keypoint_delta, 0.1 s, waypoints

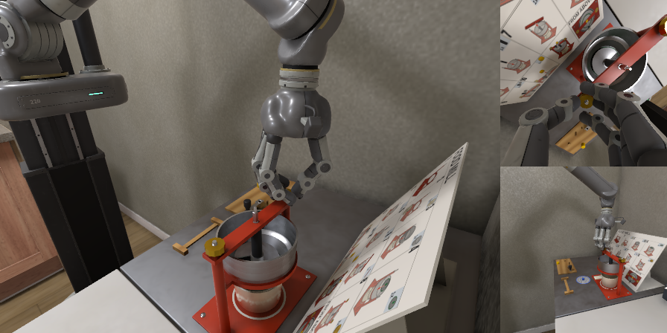R 59 234 425, -7 100 -1, -100 -7 -5, 20, tips 0 -17 174, 30 2 173, 0 26 179, -30 3 173. Base. Camera 426, -2 41 91, 100 5 0

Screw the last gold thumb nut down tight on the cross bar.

R497502497485500499514502507t500521490i500500500m500474491r500500500 B500500501
